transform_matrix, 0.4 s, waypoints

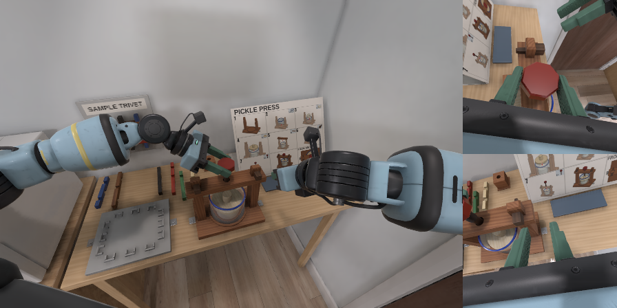R 531 -37 230, 63 34 -70, 48 -88 0, 30. L 530 118 231, 19 -80 -57, -97 -23 0, 50. Base. Camera 160 19 592, 75 17 -64, 22 -98 0
right matrix: 0.610 0.480 0.631 0.531 0.335 -0.877 0.344 -0.037 0.718 0.002 -0.696 0.230; gripper: 0.030
left matrix: 0.135 -0.973 0.188 0.530 -0.558 -0.232 -0.797 0.118 0.819 0.002 -0.574 0.231; gripper: 0.050
base: 0.000 0.000 0.000

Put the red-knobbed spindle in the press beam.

left matrix: 0.135 -0.973 0.189 0.530 -0.558 -0.232 -0.796 0.118 0.819 0.002 -0.574 0.210; gripper: 0.042
